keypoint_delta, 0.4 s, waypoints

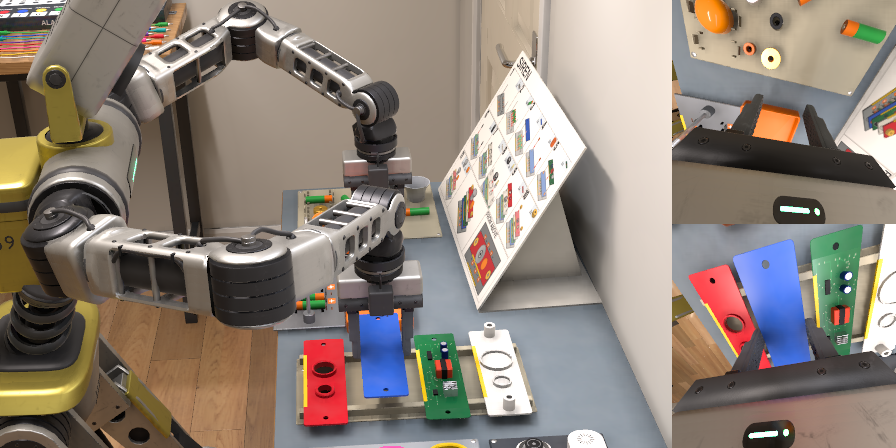R 22 854 1245, 0 100 0, 100 0 3, 57. L 31 863 1632, 0 100 -1, 100 0 4, 57. Base. Camera 912, -2 47 88, 100 5 0

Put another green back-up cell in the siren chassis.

R500500500506500500494500500 L568496603499501503499501501 B500500500
